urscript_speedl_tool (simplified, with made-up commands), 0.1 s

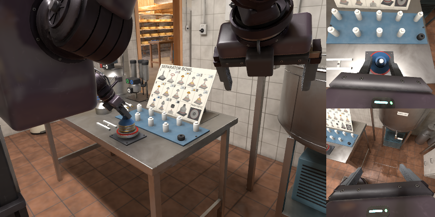R 169 96 379, 36 73 58, 89 -8 -45, 110. L -189 373 975, 43 83 36, 64 0 -77, 48. Base. Camera 1250, -1 34 94, 100 4 0

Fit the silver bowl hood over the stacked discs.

right: speedl(in_tool([0.000, 0.000, 0.000, 0.00, 0.00, 0.00]), a=5)
right: rq_move(0)
left: speedl(in_tool([0.037, 0.005, -0.050, 0.08, -0.01, -0.15]), a=5)
left: rq_move(144)
set_base([0.000, 0.000, 0.00])
